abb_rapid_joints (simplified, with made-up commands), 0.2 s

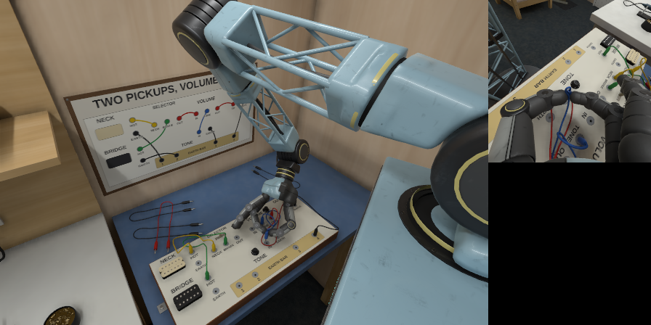R joints 8 79 -36 115 -108 -80 55, 398 -130 86, -12 76 -64, 96 26 13, 3, tips 0 -16 159, 30 94 176, 0 10 161, -30 94 177. Torso joints 784. Base. Camera 182 341 724, 44 -68 -59, -84 -55 2
MoveAbsJ [8.4,78.8,-36.2,114.5,-107.9,-80.1,55.5], v10, fine, tool0;
g_MoveTo 2.7;
Set_thumb [0.0,-15.9,159.4];
Set_index [30.3,93.8,176.5];
Set_middle [0.0,10.1,161.1];
Set_ring [-30.3,93.7,176.5];
Set_torso [784.3];
Set_base [0.0,0.0,0.0];

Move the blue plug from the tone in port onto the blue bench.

MoveAbsJ [8.6,79.3,-36.0,114.4,-107.7,-79.8,55.2], v30, fine, tool0;
g_MoveTo 0.0;
Set_thumb [0.0,-5.0,152.5];
Set_index [30.3,93.4,176.9];
Set_middle [0.0,-6.0,151.7];
Set_ring [-30.3,93.2,176.7];
